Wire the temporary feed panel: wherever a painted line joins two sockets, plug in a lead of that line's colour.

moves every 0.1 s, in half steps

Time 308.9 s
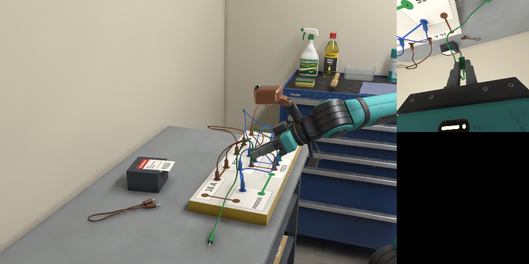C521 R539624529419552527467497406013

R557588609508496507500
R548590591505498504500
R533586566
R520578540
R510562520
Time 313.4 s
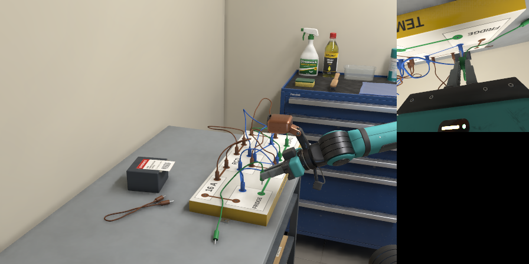C521 R548649548417548527470500405013

hold
hold
hold
hold
hold
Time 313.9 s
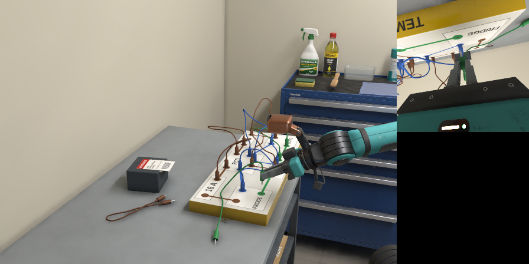C521 R548649548417548527470500405013

hold
hold
hold
hold
hold
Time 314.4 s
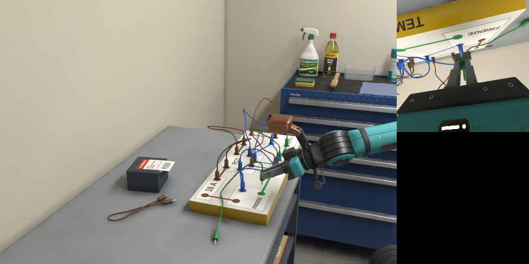C521 R548649548417548527470500405013

hold
hold
hold
hold
hold
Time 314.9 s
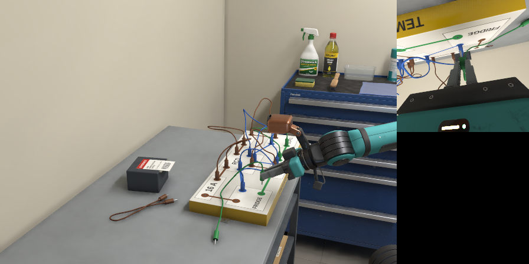C521 R548649548417548527470500405013

hold
hold
hold
hold
hold
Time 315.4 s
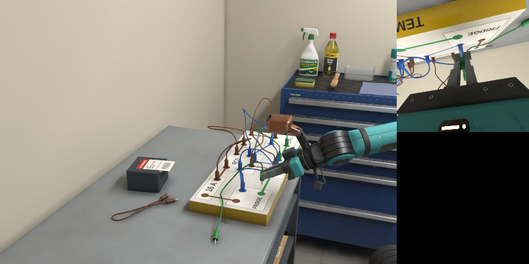C521 R548649548417548527470500405013

hold
hold
hold
hold
hold
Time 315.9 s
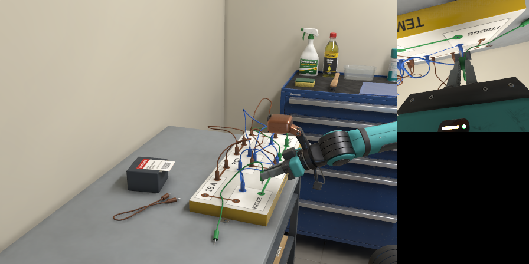C521 R548649548417548527470500405013

hold
hold
hold
hold
hold
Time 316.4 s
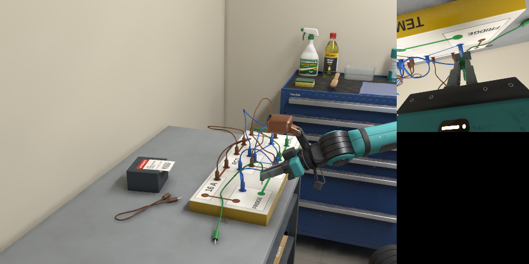C521 R548649548417548527470500405013

hold
hold
hold
hold
hold
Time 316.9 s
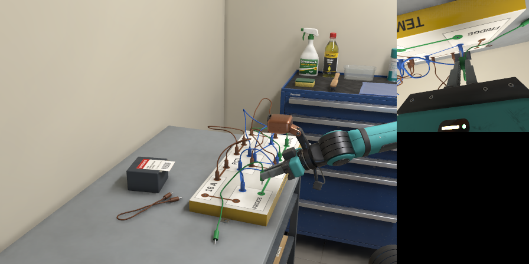C521 R548649548417548527470500405013

hold
hold
hold
hold
hold
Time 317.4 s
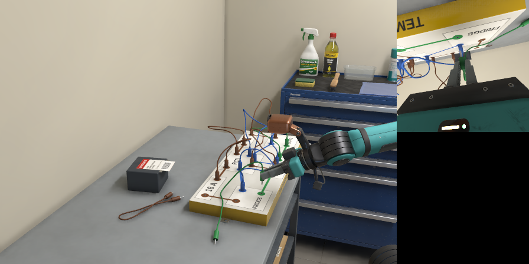C521 R548649548417548527470500405013

hold
hold
hold
hold
hold
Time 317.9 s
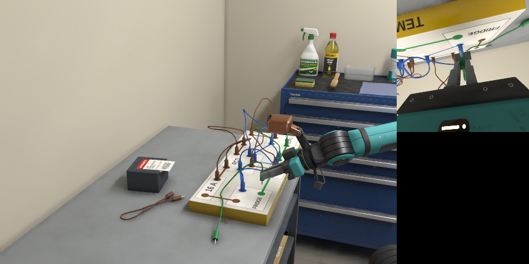C521 R548649548417548527470500405013

hold
hold
hold
hold
hold
